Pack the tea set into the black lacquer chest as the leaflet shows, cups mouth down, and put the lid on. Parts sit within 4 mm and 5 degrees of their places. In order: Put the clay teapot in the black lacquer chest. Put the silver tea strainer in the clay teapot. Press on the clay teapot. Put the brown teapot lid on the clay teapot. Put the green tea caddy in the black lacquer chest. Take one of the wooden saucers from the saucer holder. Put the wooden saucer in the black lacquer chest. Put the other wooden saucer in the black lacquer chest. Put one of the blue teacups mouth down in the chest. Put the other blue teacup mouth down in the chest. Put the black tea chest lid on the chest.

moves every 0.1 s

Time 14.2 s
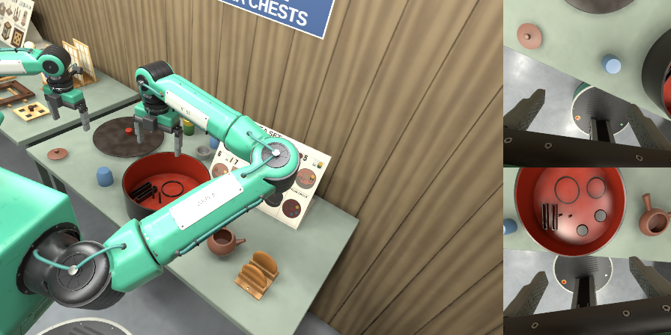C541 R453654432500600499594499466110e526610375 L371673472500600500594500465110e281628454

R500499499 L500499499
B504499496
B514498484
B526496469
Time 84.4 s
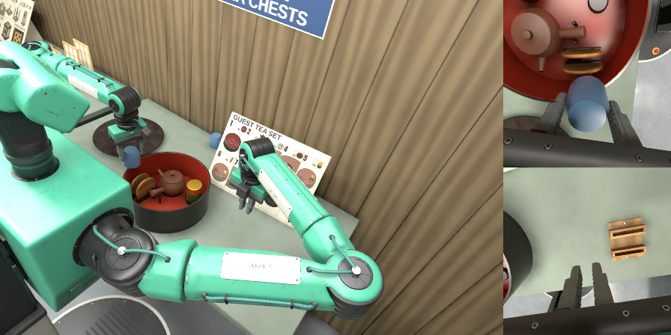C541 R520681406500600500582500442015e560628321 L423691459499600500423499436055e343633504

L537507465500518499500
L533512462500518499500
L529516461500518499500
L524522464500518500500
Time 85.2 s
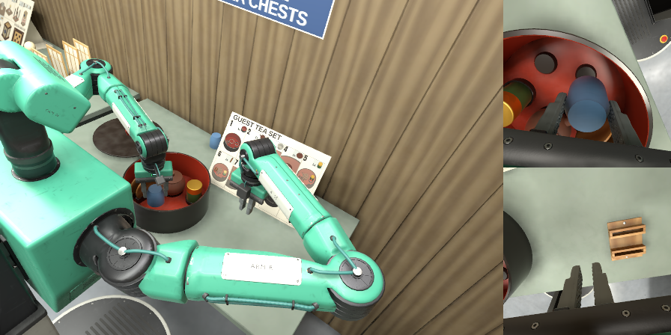C541 R520681405500600500582500442015e560628321 L447709434500600500403500476055e386642503

L502532495e509520497
L500525498e503515499
L499517499
L499508500
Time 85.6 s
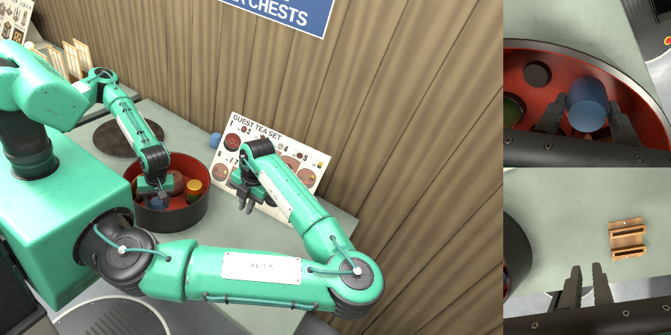C541 R520682405499600500582500442015e561629321 L448720432499600500403499475055e389649502

hold
L498499500
hold
hold
hold
L498499500
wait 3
L499500500
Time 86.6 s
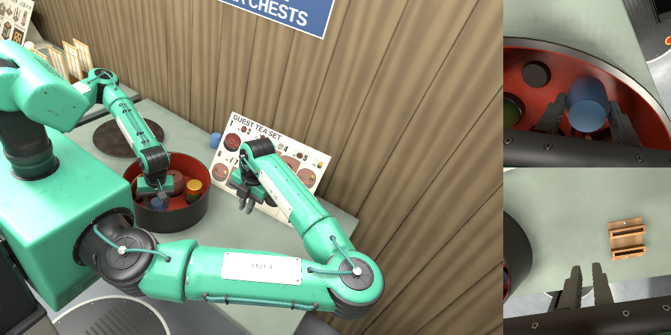C541 R520681406500600500582500442015e560628321 L447721432499600500403500475055e389649502

L499502501
L499504501
L499505500
L499505500
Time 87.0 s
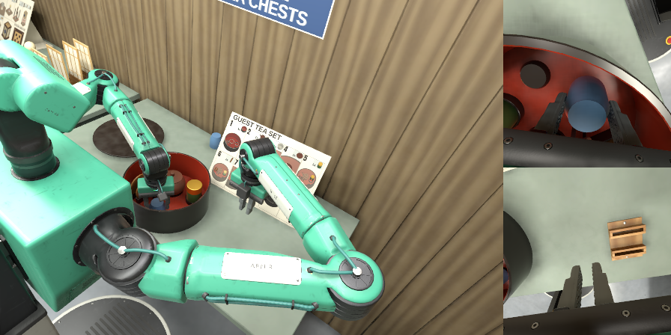C541 R520681406500600500582500442015e560628321 L447722433499600500403499475055e389650502

L499504500
L499504500
L499505500
L499505499
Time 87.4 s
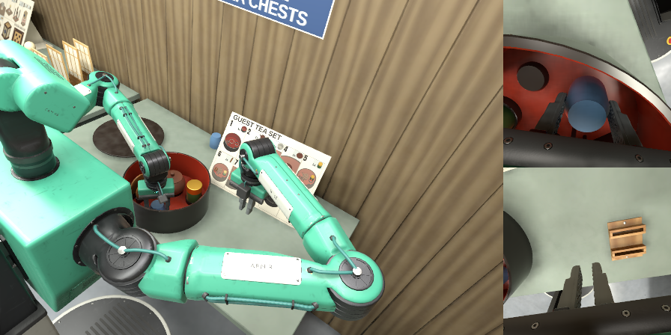C541 R520681406500600500582500442015e560628321 L447725433499600500403499475055e389652501

L499504499
L499503500
hold
hold
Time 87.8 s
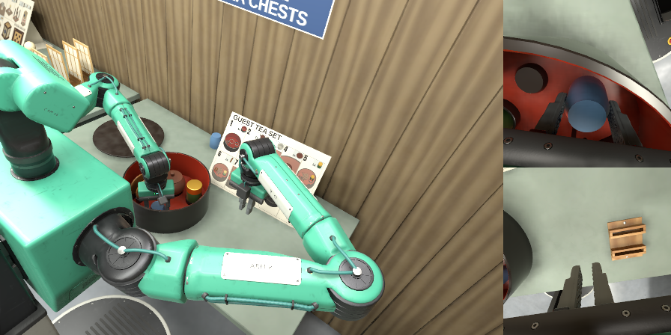C541 R520681405500600500582500442015e560628321 L448726432500600500403500475055e389653501

hold
L499499500
hold
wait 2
L499500500500500500511
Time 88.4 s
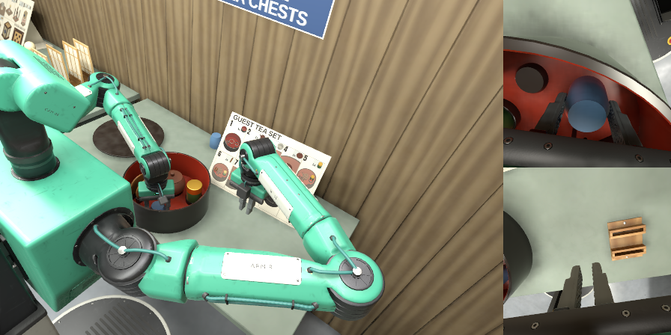C541 R520681406500600500582500442015e560628321 L448726433499600500403500475055e389653501

hold
L498499500
L498490499
L498478500500500499500
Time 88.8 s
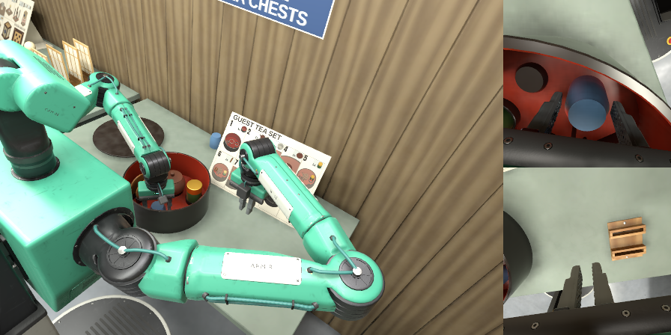C541 R520681406500600500582500442015e560628321 L448724433499600500403499475066e389652501

L499465505
L501456512
L503459523499494500500
L505469533498486499500
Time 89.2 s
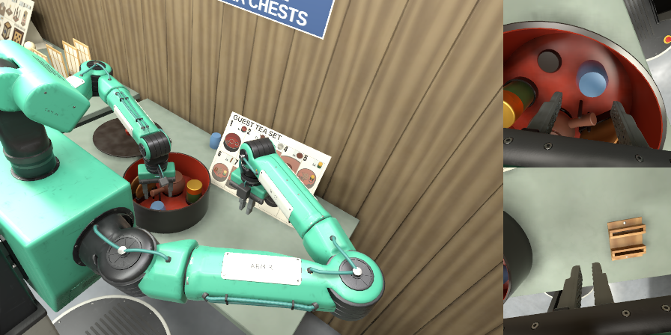C541 R520681405500600500582500442015e560628321 L448710436500600500403500474066e384642503

L506477542498478498500
L507482546498472497500e465492507
L508486549497470497500e469494504
L509489551497471497500e472498503
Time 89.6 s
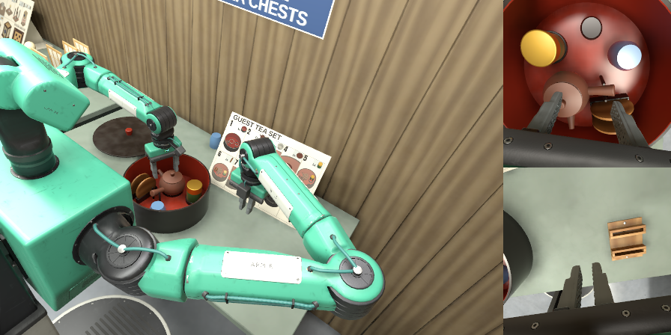C541 R520681406500600500582500442015e561628321 L451700458504600497422501438066e369638505

L510492552498472497500e477500502
L511493552498473497500
L513495551498474497500
L515496551498474497514
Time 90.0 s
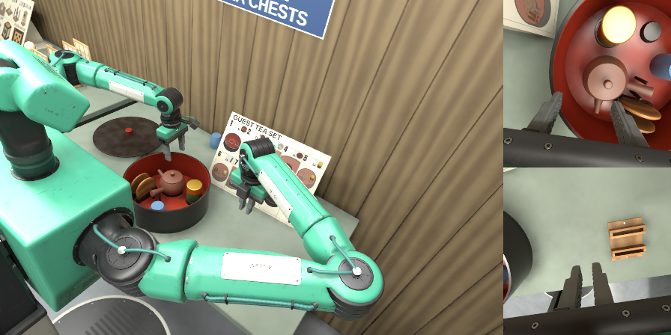C541 R520681406500600500582500442015e561628321 L456698481510599496453501412066e361639506

L518498550499473497500
L520500551500473497500e506502500
L522502550500474496500e513499499
Re500500502 L524503549501474496500
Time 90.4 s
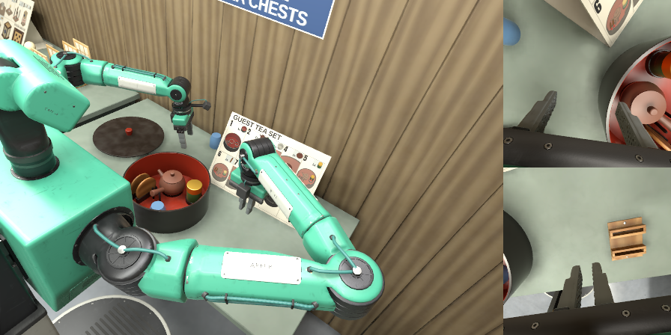C541 R520681406500600500582500442015e560629321 L464698503515599499491500400080e363639506

L526504547502473496500e522504498
Re501498501 L528505546502474496500
Re501499501 L528509546501474496500e530510496
L529506546502474496500
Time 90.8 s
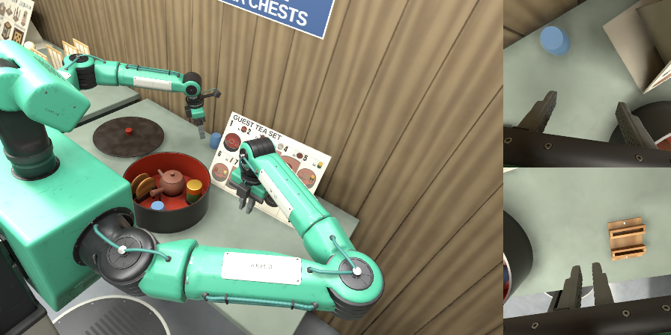C541 R520681406500600500582500442015e561628321 L475701525519598507531501405080e373641505

L527511543502472496500
L527512541502470495500
L523516535502476496500
L519520528502486498500
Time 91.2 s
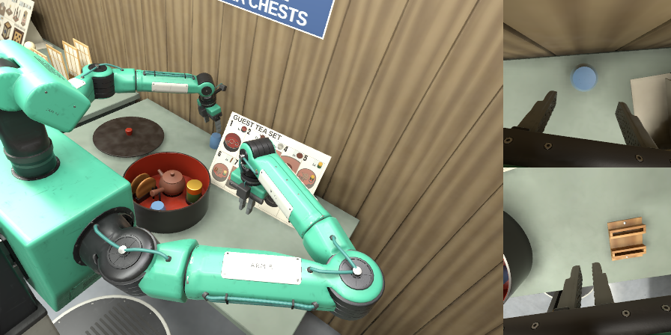C541 R520681406500600500582500442015e560628321 L486707543519597516566500425080e388646502

L512519517501494499500
L506517507e514508493
L501510502
hold
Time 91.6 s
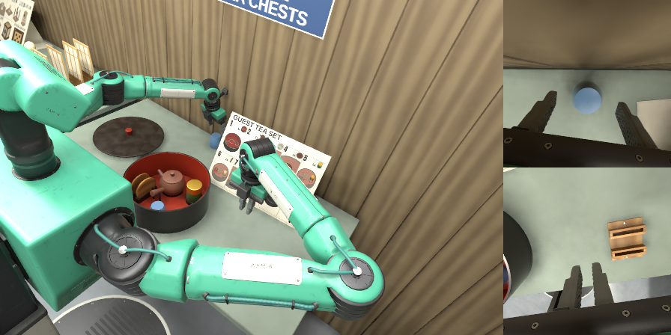C541 R520681406500600500582500442015e560628321 L489714549519597518570500429080e395649500

hold
hold
hold
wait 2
L499499498
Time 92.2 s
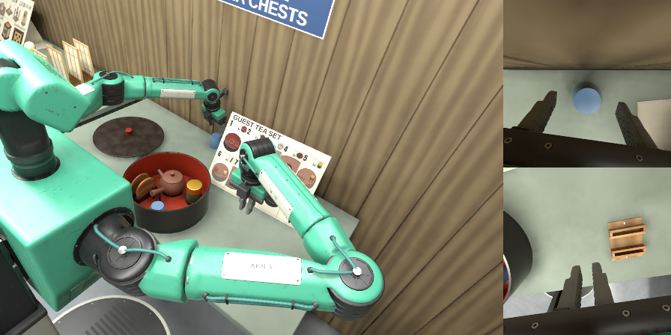C541 R520681406500600500582500442015e560628321 L489714548519597518570500428080e395649500

hold
hold
L499509499
L499520498
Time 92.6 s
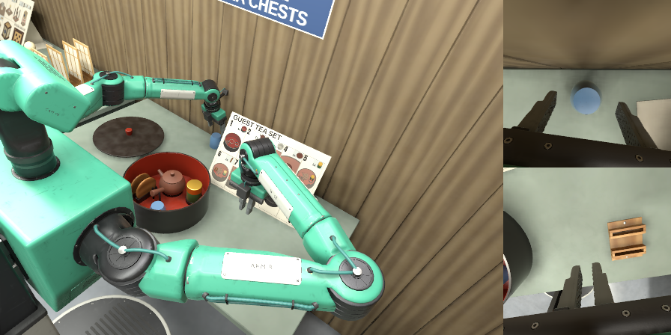C541 R520681405500600500582500442015e560628321 L489716548519597518570500428080e395650500

L499526498
L499524500
L498520500
L498513500
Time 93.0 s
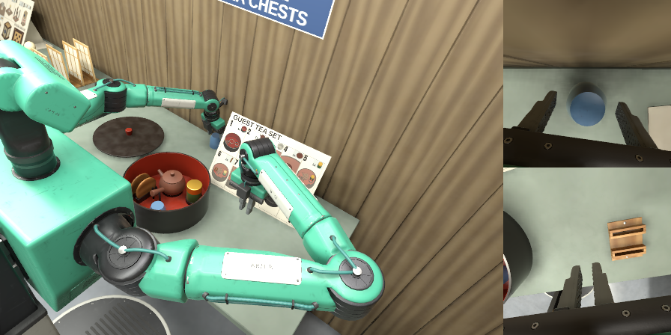C541 R520681406500600500582500442015e560628321 L490726548519597518570500428080e396656499

L499506499
L499501499
hold
L498499499500500500462
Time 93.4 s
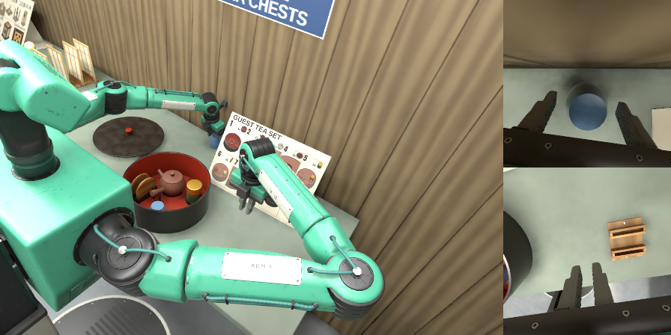C541 R520681406500600500582500442015e560628321 L490728548519597518570500428080e397657498

hold
hold
hold
hold
hold
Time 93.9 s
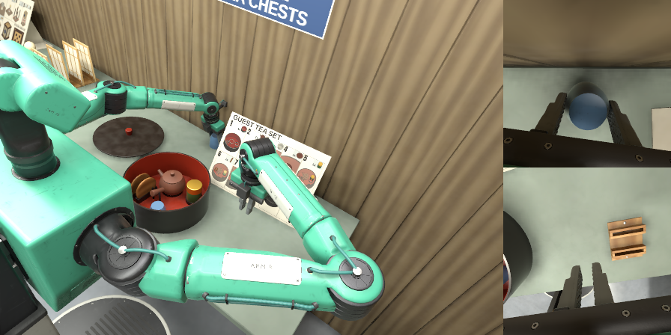C541 R520681406500600500582500442015e560628321 L489728548519597518570500428054e396657498

L498485499
L497471497e497484503
L492459489500501500500e486477507
L486456479500504500500e477477510
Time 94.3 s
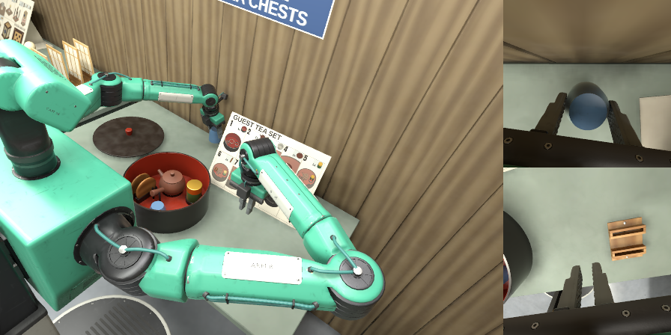C541 R520681406499600500582500442015e560628321 L488716544519596518569500427054e393651500

L481458471500510500500e469479511
L477464465500514500500e467482511
L476471459499515501500e468488508
Re500497502 L477474455499515501500e470488506
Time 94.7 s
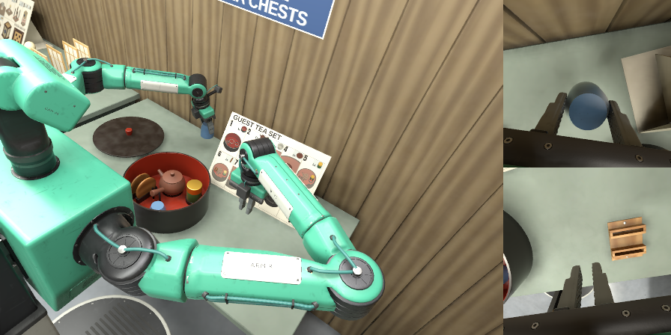C541 R520681406500600500582500442015e560628321 L480702531522596515556500417054e377642505

L479480452499513500500e475490504
L482483449499513500500e480491502
L486485447499515501500
L488487446500518501500
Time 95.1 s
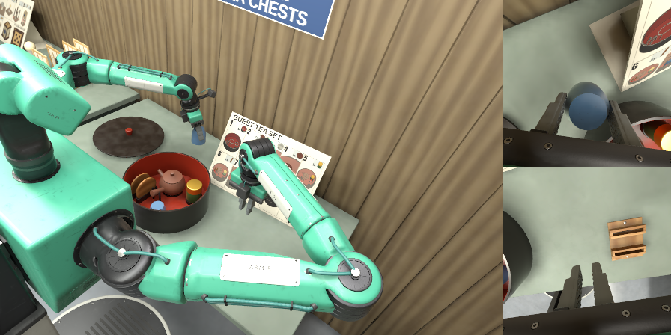C541 R520681406500600500582500442015e560629321 L473694507524597509534500406054e367638505

L491487445500520500500
L492490444499520500500
L493491443499519500500e507495499
L494493443500519501500e510493499
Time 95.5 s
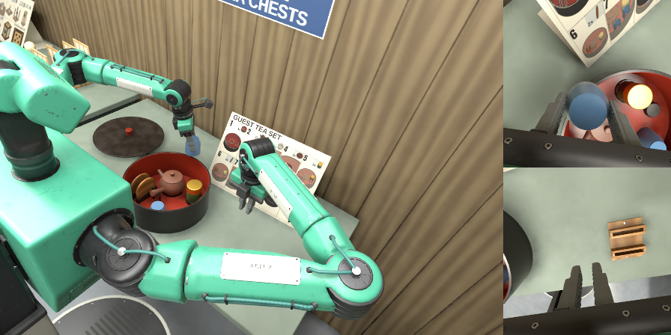C541 R520681406500600500582500442015e560628321 L471690483526596502506501400054e366636505

L496494443500518500500
L496497443499518500500
L496501443499520500500
L496506444500521500500
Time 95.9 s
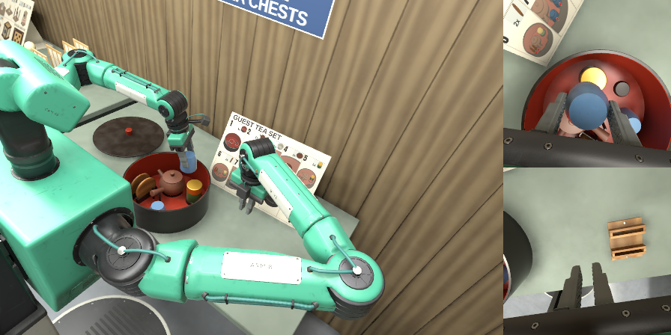C541 R520681406500600500582500442015e560628321 L470689461526597495481500402054e373636505

L496513450500521500500e523506496
L496518456500519500500e522509496
L496524465499511500500e519514496
L497528473499504500500e518516495
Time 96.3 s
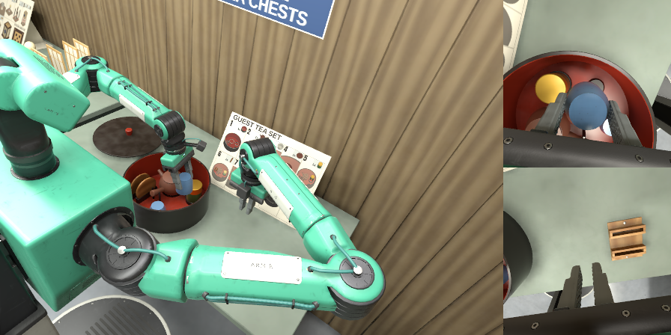C541 R520681405500600500582500442015e560628321 L469699441523597489457500410054e383639503

L498532481
L498534486
L498535491
L498534495
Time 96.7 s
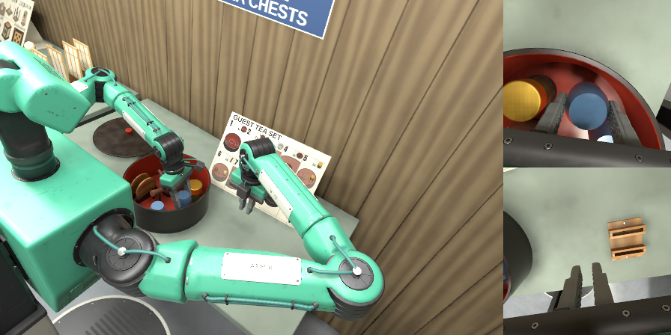C541 R520681406500600500582500442015e560628321 L469714435523597488456500410054e387648502

L498527498
L498518499
L499508500
L499502500
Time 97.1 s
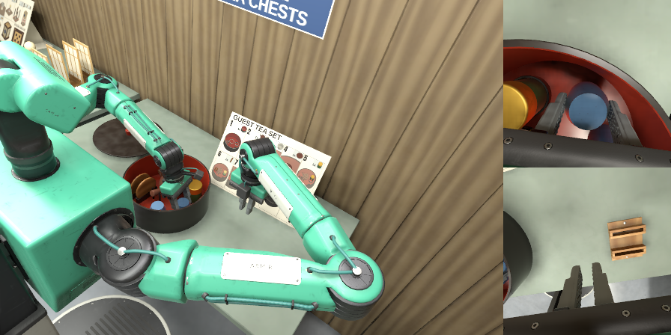C541 R520681406500600500582500442015e560628321 L469721435524596488457500410054e388654502

hold
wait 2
L498501500
L497503500
L497504500
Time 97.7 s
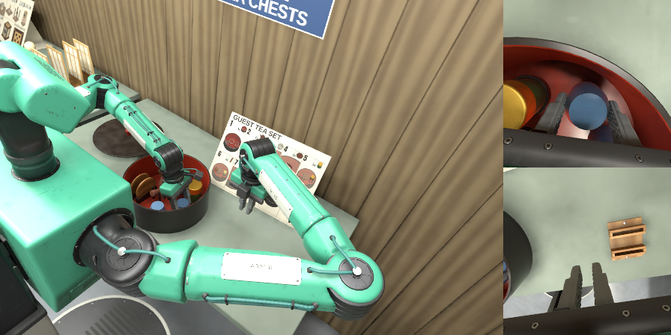C541 R520681406500600500582500442015e560628321 L469722435523596488457500410054e388655502

L498504500
L499504500501500500500
L499504500
L499505500
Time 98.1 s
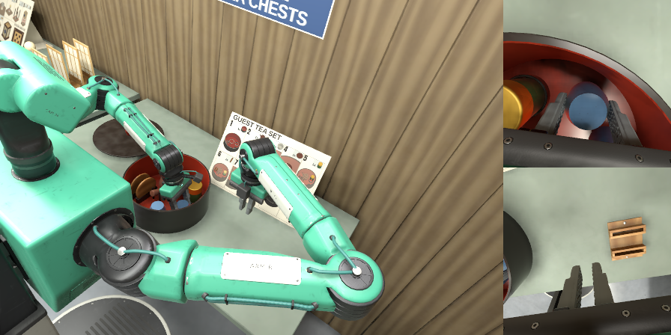C541 R520681406500600500582500442015e560628321 L469724435523597489456500410054e388656501

L499505500
L498504500e501500499
L498504500
hold
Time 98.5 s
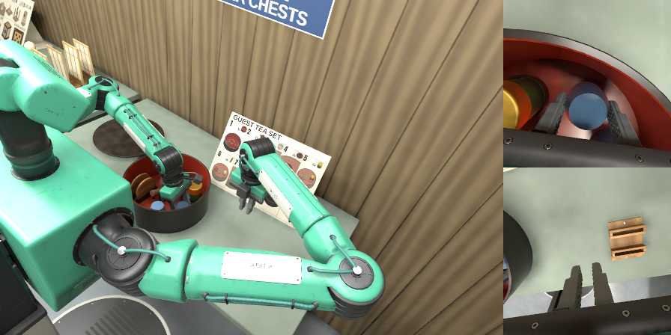C541 R520681406500600500582500442015e560628321 L469725435524596489457500410054e388656501

R499499500 L499499500500500500500
hold
hold
L498499499
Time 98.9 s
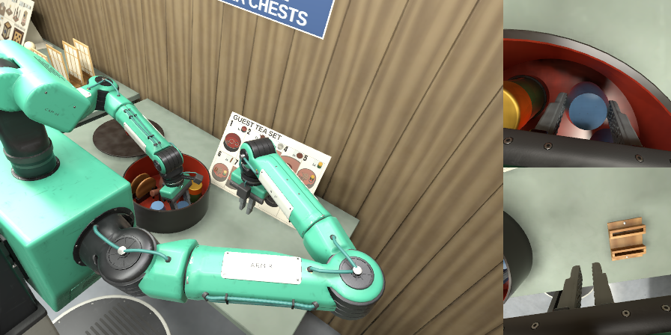C541 R520681406499600500582500442015e560628321 L469725435524596489457500410054e388656501

hold
hold
L499499500500500500512
hold
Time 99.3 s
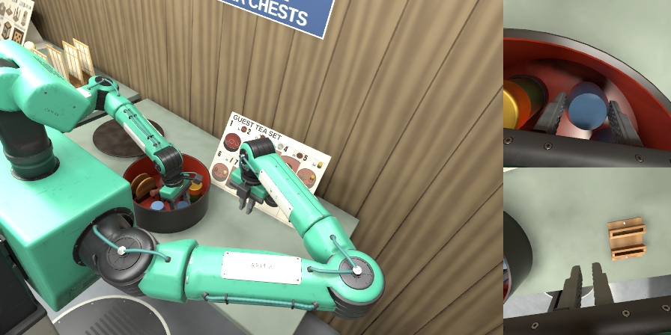C541 R520681406500600500582500442015e560628321 L469725435524597489456500410066e388656501

hold
hold
L498498500
L498488500
L498476500
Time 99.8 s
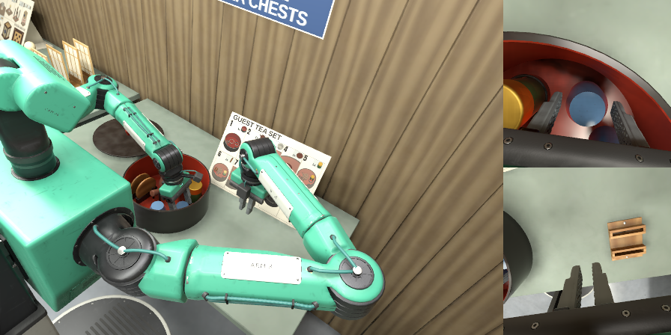C541 R520681406500600500582500442015e560628321 L469723435524596489456500410066e387655502

L495465504
L490458509
L479462519500500501500
L471471528501500502500e461479510
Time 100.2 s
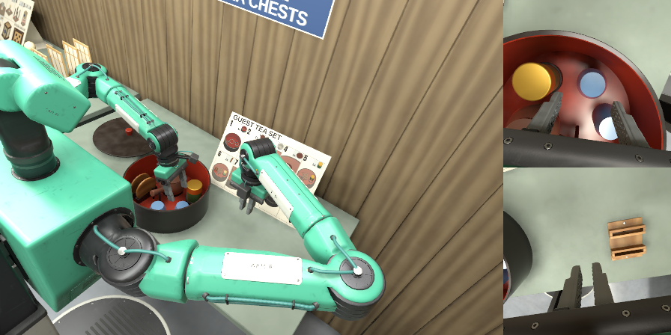C541 R520681405499600500582500442015e560628321 L463706441523597489457500410066e380646504

L466480534501500503500e455483507
L464486536501500503500e450487506
L463491537502500503500
L463493538502500503500
